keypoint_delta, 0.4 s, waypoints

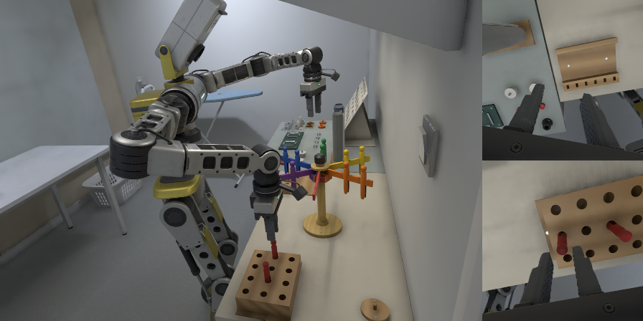R 15 499 655, 0 100 0, -31 0 -95, 25. L 241 345 1169, 1 100 0, -68 0 -73, 45. Base. Camera 628, -5 40 91, 99 13 0

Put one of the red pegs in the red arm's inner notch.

R500556502 L500500500 B500500500
